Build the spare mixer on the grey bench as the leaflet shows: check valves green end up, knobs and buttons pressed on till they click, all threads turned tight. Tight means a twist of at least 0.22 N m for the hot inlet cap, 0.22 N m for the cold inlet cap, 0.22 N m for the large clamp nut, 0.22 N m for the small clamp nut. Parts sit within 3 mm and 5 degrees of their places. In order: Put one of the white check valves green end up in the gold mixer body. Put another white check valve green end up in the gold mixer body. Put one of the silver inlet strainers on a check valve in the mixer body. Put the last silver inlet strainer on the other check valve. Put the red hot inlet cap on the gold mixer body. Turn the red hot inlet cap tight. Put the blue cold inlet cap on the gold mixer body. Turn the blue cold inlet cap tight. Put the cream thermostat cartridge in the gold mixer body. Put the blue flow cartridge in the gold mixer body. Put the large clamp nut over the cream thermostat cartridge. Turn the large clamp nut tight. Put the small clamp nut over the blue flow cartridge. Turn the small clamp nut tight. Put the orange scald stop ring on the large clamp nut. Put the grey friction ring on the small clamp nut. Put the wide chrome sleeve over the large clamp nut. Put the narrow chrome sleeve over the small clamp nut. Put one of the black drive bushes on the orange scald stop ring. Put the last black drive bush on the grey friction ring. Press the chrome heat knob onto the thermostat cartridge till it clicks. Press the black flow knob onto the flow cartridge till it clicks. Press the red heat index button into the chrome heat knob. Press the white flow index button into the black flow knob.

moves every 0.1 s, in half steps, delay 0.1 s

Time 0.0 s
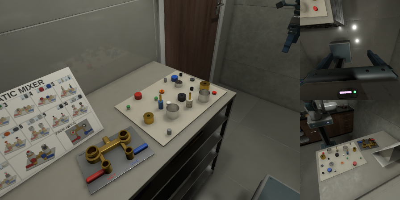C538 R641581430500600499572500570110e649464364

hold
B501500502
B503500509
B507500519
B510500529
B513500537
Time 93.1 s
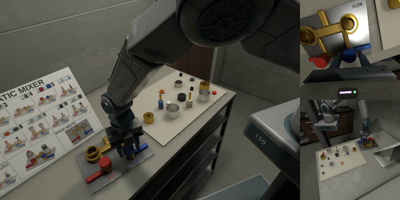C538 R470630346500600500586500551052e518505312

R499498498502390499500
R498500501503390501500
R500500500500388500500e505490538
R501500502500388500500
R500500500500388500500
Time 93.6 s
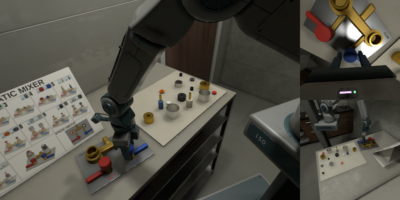C538 R470630346500600500502500600052e520501323

R500500500500388500500
R500498500501388502500
R500498500501390502500
R500498500502390499500
R500500500502388499500
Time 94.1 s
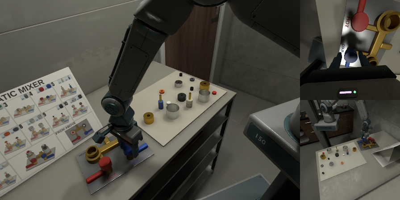C538 R470630346500600500416500554052e522499334

R500500500500388500500
R500500500500390500500
R500500500501390502500e506504537
R500500500501388502500
R500500500500388500500
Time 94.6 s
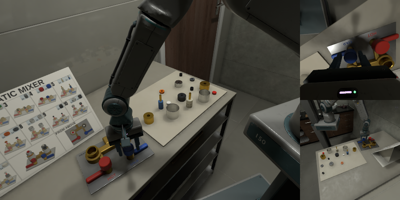C538 R470630346500600500409500457052e523500345

R501500502500396500500
R500500500500434500500
hold
hold
R500500500500500500500
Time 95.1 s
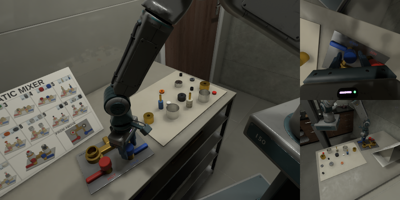C538 R470630346500600500459500409052e525502353

hold
R500500500500502500483
R500500500500508500500
R500500500500522500500
R500500500500556500500
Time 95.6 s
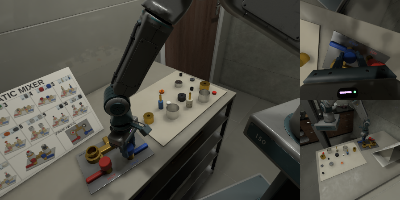C538 R470630346500600500455500411038e525502353

R500500500500590500495
R500500500500608500500
R503500501498612501500e491492453
R503500501498612501500
R503500501498612501500
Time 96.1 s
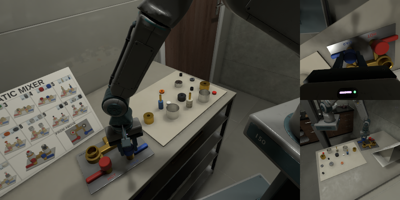C538 R470630346500600500403500474038e523500344

R503500501498612501500
R504500500499612498500
R505500502499612498500
R507500501499614498500
R507500501497614499500
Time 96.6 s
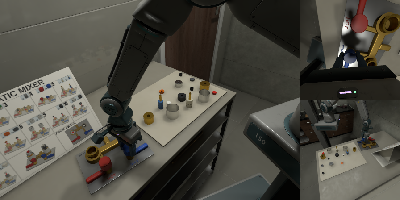C538 R469630346500600500427500569038e521500333

R509500500497612499500
R509500500499612498500e495510452
R508502498498612496500e494512450
R510502498496612497500e493514452
R510502498496612497500e495514456
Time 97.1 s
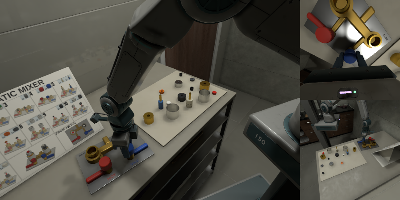C538 R469630346499600501521499598038e520502321

R510502498496612497500
R509502496496612497500
R509502496496612497500
R509502496497612499500
R508502494497612499500
